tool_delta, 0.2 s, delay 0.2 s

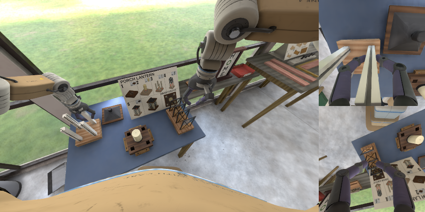R 150 363 289, 0 100 0, -100 0 3, 19, tips 0 -18 146, 0 18 146. L -458 607 353, 0 100 0, 92 0 39, 17, tips 0 15 146, 0 -18 146. Base. Camera 708, 0 80 60, 100 0 0

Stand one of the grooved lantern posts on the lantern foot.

R500500500500500500501t500500500i500500500 L500500484500500500484t500480490i500529485 B500500500
